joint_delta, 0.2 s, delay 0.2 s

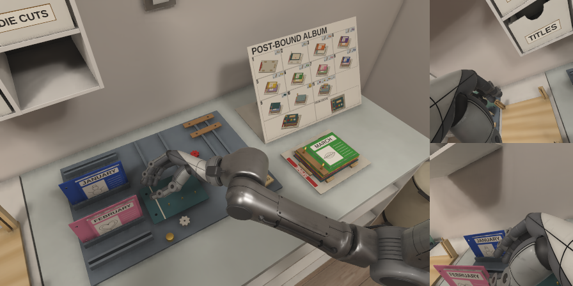R joints 2 7 -18 112 8 -43 64, 621 -102 905, 40 75 -53, 91 -41 11, 24, tips 15 31 135, 25 70 135, 6 70 135, -12 71 131. L joints 64 64 -48 117 58 -85 63, 673 252 1166, 0 0 -100, -100 0 0, 104, tips 9 10 133, 25 -112 135, 7 -113 135, -11 -113 131. Torso joints 788. Base. Camera 280 118 1473, 40 -54 -74, -81 -59 0

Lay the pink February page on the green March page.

R506506485487484512523501t500500500 B500500500
